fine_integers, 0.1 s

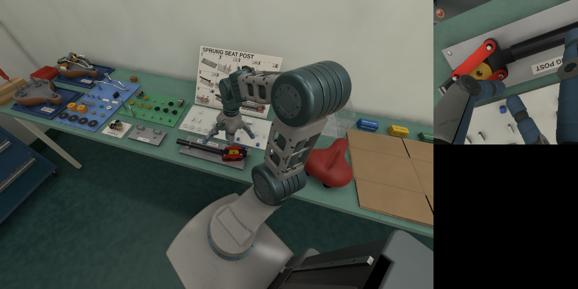R 336 -238 869, 0 0 -100, 84 -54 0, 9, tips 0 -14 158, 105 0 153, 0 14 158, -106 0 151. Camera -3 115 1462, 47 -39 -79, -64 -77 0
33598,-23773,86889,27492,15115,-33,929,0,-1395,15758,10507,0,15282,0,1435,15772,-10647,0,15142

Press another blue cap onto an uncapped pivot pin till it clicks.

33611,-23784,86874,27492,15114,-34,1546,0,-1795,15658,9507,0,15882,0,1835,15772,-9647,0,15642
